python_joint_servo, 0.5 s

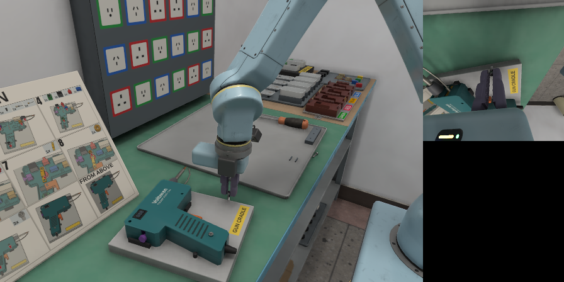R joints 9 30 33 128 -43 36 -62, 434 112 45, 1 -2 -100, -98 -22 0, 7. Torso joints 411. Base. Camera 199 555 414, 48 -75 -46, -84 -55 1
arm.servo_j([0.155, 0.517, 0.570, 2.229, -0.749, 0.630, -1.084])
arm.gripper.move(0.007)
torso.move(0.411)
base.move(0.000, 0.000, 0.000)

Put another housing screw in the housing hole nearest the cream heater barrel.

arm.servo_j([0.301, 0.479, 0.767, 2.166, -0.744, 0.804, -1.562])
arm.gripper.move(0.005)
